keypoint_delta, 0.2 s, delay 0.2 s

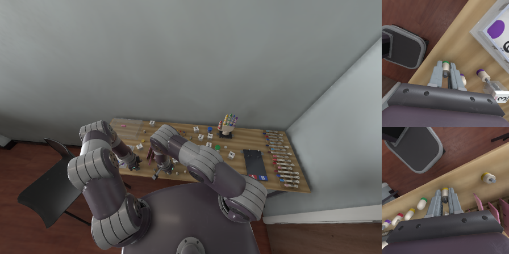R -154 879 289, 1 100 0, -93 1 37, 18. L -373 879 321, -1 100 0, -40 0 92, 18. Base. Camera 902, 0 79 61, 100 0 0

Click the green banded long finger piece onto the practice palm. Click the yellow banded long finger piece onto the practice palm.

R503432501483499508517499494 L500500500507500484493500516 B500500500
